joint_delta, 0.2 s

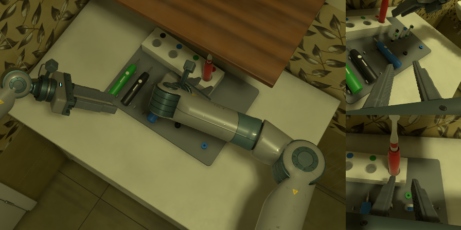R joints 84 29 -85 97 46 -102 -78, 748 -225 945, 49 -40 -78, -64 -77 -1, 33. L joints 71 35 -69 82 -59 60 -28, 688 36 964, -2 -86 -51, -85 -25 46, 40. Torso joints 664. Base. Camera 234 -137 2109, 34 0 -94, -1 -100 0

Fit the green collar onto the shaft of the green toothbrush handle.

R492504508492518503500500 L555496427526387453639500 B500500500
